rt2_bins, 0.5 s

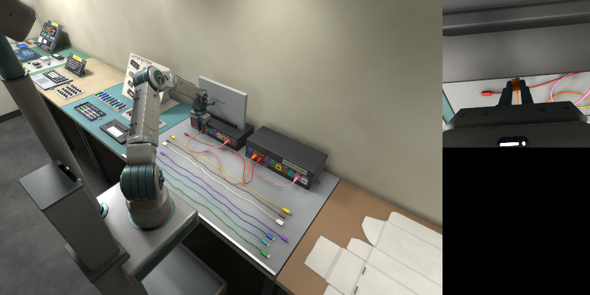R 600 265 52, -1 -1 -100, -2 -100 1, 16. Base. Camera -180 -532 890, 58 49 -66, 64 -77 -1

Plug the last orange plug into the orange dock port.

0 136 128 127 130 128 126 255 128 128 128
